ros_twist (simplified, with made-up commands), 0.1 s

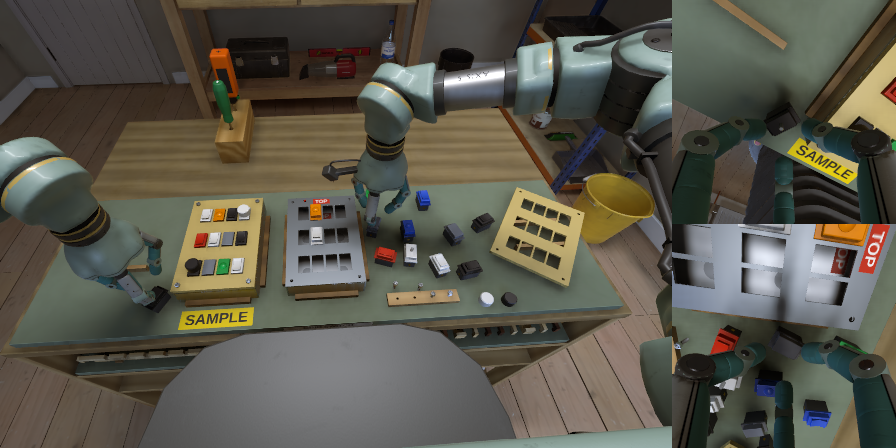R 506 -110 95, 0 0 -100, 93 -38 0, 38, tips 0 -27 147, 24 13 146, -23 14 146. L 374 303 94, 0 0 -100, 89 -46 1, 38, tips 0 27 147, 23 -13 146, -23 -14 147. Base. Head -4 52. Camera 101 -4 581, 61 -4 -79, -7 -100 0

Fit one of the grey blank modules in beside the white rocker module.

right_twist: {linear: {x: 0.010, y: -0.002, z: -0.093}, angular: {x: 0.08, y: 0.01, z: 0.18}}
right_gripper: {position: 0.038}
right_thumb: {thumb_x: 0.000, thumb_y: 0.000, thumb_z: 0.000}
right_index: {index_x: 0.000, index_y: 0.000, index_z: 0.000}
right_middle: {middle_x: 0.000, middle_y: 0.000, middle_z: 0.000}
left_twist: {linear: {x: 0.000, y: 0.000, z: 0.000}, angular: {x: 0.00, y: 0.00, z: 0.00}}
left_gripper: {position: 0.038}
left_thumb: {thumb_x: 0.000, thumb_y: 0.000, thumb_z: 0.000}
left_index: {index_x: 0.000, index_y: 0.000, index_z: 0.000}
left_middle: {middle_x: 0.000, middle_y: 0.000, middle_z: 0.000}
cmd_vel: {linear: {x: 0.000, y: 0.000}, angular: {z: 0.00}}
head: {pan: 0.00, tilt: 0.00}
